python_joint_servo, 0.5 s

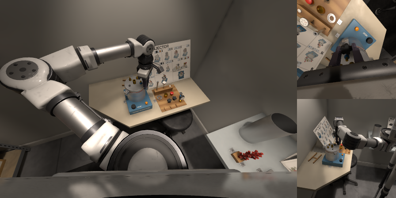R joints -62 109 87 118 72 84 -125, 663 5 188, -1 0 -100, -94 35 1, 31. Torso joints 646. Base. Head -1 55. Camera 242 -1 622, 57 -1 -82, -2 -100 0
arm.servo_j([-1.075, 1.898, 1.521, 2.051, 1.250, 1.465, -2.185])
arm.gripper.move(0.031)
torso.move(0.646)
base.move(0.000, 0.000, 0.000)
head.move(-0.017, 0.959)

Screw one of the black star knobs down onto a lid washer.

arm.servo_j([-1.074, 1.871, 1.505, 2.051, 1.269, 1.494, -1.930])
arm.gripper.move(0.000)
head.move(-0.018, 0.959)
